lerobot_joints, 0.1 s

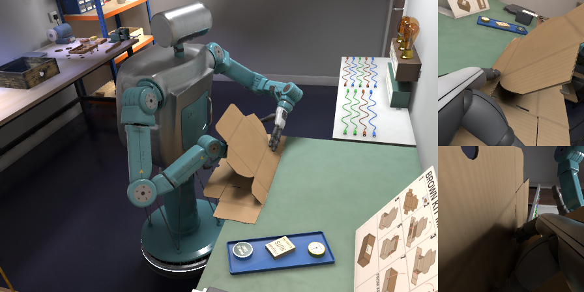R joints 25 35 -49 134 25 -52 -49, 420 -31 772, 72 14 -68, -15 99 5, 96, tips 12 -13 123, 20 107 124, 4 107 125. L joints 41 44 -34 109 100 -77 13, 386 118 823, -68 -43 -59, -64 74 20, 96, tips 16 27 116, 24 -139 103, 7 -151 105. Torso joints 193. Base. Camera 897 -1081 1582, -44 73 -52, 88 47 -8
{"right_j1.pos": 24.7, "right_j2.pos": 34.7, "right_j3.pos": -48.7, "right_j4.pos": 133.8, "right_j5.pos": 24.8, "right_j6.pos": -52.2, "right_j7.pos": -49.0, "right_grip.pos": 100, "right_thumb_x.pos": 12.0, "right_thumb_y.pos": -12.9, "right_thumb_z.pos": 122.5, "right_index_x.pos": 20.1, "right_index_y.pos": 107.4, "right_index_z.pos": 123.5, "right_middle_x.pos": 4.4, "right_middle_y.pos": 106.9, "right_middle_z.pos": 125.3, "left_j1.pos": 40.8, "left_j2.pos": 44.3, "left_j3.pos": -34.1, "left_j4.pos": 108.7, "left_j5.pos": 100.1, "left_j6.pos": -77.4, "left_j7.pos": 13.2, "left_grip.pos": 100, "left_thumb_x.pos": 16.4, "left_thumb_y.pos": 27.5, "left_thumb_z.pos": 116.4, "left_index_x.pos": 24.4, "left_index_y.pos": -138.7, "left_index_z.pos": 102.7, "left_middle_x.pos": 7.1, "left_middle_y.pos": -150.8, "left_middle_z.pos": 104.6, "t1.pos": 192.7, "forward.pos": 0.0, "left.pos": 0.0, "turn_left.pos": 0.0}

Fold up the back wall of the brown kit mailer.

{"right_j1.pos": 20.3, "right_j2.pos": 35.5, "right_j3.pos": -49.0, "right_j4.pos": 133.5, "right_j5.pos": 18.0, "right_j6.pos": -45.2, "right_j7.pos": -51.2, "right_grip.pos": 94, "right_thumb_x.pos": 15.9, "right_thumb_y.pos": -9.0, "right_thumb_z.pos": 124.4, "right_index_x.pos": 22.1, "right_index_y.pos": 104.4, "right_index_z.pos": 124.5, "right_middle_x.pos": 4.5, "right_middle_y.pos": 107.0, "right_middle_z.pos": 125.3, "left_j1.pos": 39.1, "left_j2.pos": 44.7, "left_j3.pos": -34.5, "left_j4.pos": 110.1, "left_j5.pos": 99.3, "left_j6.pos": -76.5, "left_j7.pos": 12.2, "left_grip.pos": 100, "left_thumb_x.pos": 16.2, "left_thumb_y.pos": 28.1, "left_thumb_z.pos": 116.0, "left_index_x.pos": 30.1, "left_index_y.pos": -145.0, "left_index_z.pos": 95.4, "left_middle_x.pos": 0.8, "left_middle_y.pos": -154.4, "left_middle_z.pos": 101.0, "t1.pos": 192.5, "forward.pos": -0.1, "left.pos": -0.1, "turn_left.pos": 0.0}
